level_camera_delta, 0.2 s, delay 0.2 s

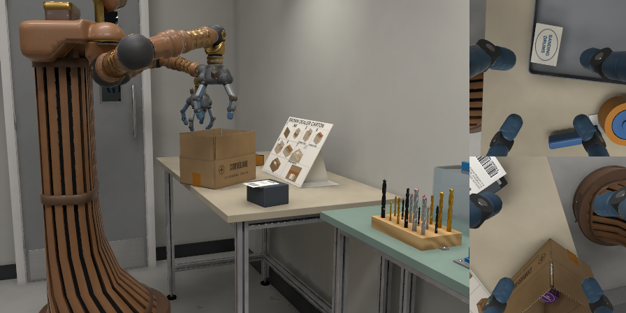R -72 138 1855, 0 100 0, -71 0 70, 132, tips 0 -76 179, 75 0 179, 0 76 179, -75 0 179. L -198 251 2600, -13 95 28, 33 -22 92, 98, tips 0 59 179, 58 0 179, 0 -58 179, -59 0 179. Base. Camera 467, 0 16 99, 100 0 0

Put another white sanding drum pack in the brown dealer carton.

R500500500500500500501t500500500i500500500m500500500r499500500 L469558572502512501501t500500500i500500500m500500500r500500500
